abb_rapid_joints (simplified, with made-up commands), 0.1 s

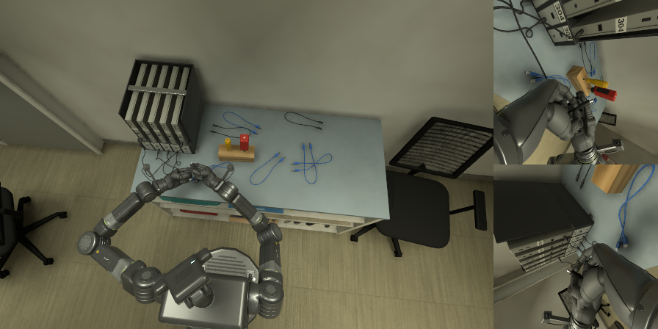R joints 55 3 -42 98 42 -53 144, 552 175 220, 16 95 25, 60 11 -79, 2, tips 18 33 107, 20 55 108, 7 45 63, -10 43 56, -22 42 51. L joints 57 65 -44 117 87 -36 128, 534 155 206, 29 -95 10, -61 -10 78, 0, tips 18 -37 106, 20 -52 108, 7 -43 64, -10 -42 57, -21 -41 52. Torso joints 195. Base. Camera 159 -122 1354, 35 3 -93, 11 -99 1
T_ROB_R: MoveAbsJ [55.3,2.6,-42.5,98.1,41.7,-53.3,143.6], v10, fine, tool0;
T_ROB_R: g_MoveTo 2.0;
T_ROB_R: Set_thumb [18.1,33.1,107.0];
T_ROB_R: Set_index [19.5,55.3,108.3];
T_ROB_R: Set_middle [6.6,44.9,62.9];
T_ROB_R: Set_ring [-10.0,43.2,56.0];
T_ROB_R: Set_little [-22.0,42.0,51.2];
T_ROB_L: MoveAbsJ [56.6,64.9,-44.5,116.6,87.1,-36.3,128.3], v10, fine, tool0;
T_ROB_L: g_MoveTo 0.0;
T_ROB_L: Set_thumb [18.0,-36.5,105.7];
T_ROB_L: Set_index [19.6,-52.0,107.7];
T_ROB_L: Set_middle [6.9,-43.2,64.3];
T_ROB_L: Set_ring [-9.6,-41.5,57.2];
T_ROB_L: Set_little [-21.5,-40.8,51.6];
Set_torso [194.8];
Set_base [0.0,0.0,0.0];

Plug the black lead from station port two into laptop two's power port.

T_ROB_R: MoveAbsJ [55.2,2.6,-42.5,98.1,41.7,-53.1,143.6], v20, fine, tool0;
T_ROB_R: g_MoveTo 4.7;
T_ROB_R: Set_thumb [18.1,30.6,106.5];
T_ROB_R: Set_index [19.5,57.8,107.3];
T_ROB_R: Set_middle [6.6,44.2,62.6];
T_ROB_R: Set_ring [-10.1,43.5,55.9];
T_ROB_R: Set_little [-21.6,42.0,51.1];
T_ROB_L: MoveAbsJ [56.6,64.9,-44.5,116.7,87.0,-36.3,128.5], v20, fine, tool0;
T_ROB_L: Set_thumb [19.2,-47.6,99.6];
T_ROB_L: Set_index [20.9,-40.9,100.9];
T_ROB_L: Set_middle [6.7,-44.2,62.7];
T_ROB_L: Set_ring [-10.7,-42.4,55.7];
T_ROB_L: Set_little [-21.2,-40.8,51.6];
Set_base [0.2,0.0,0.0];
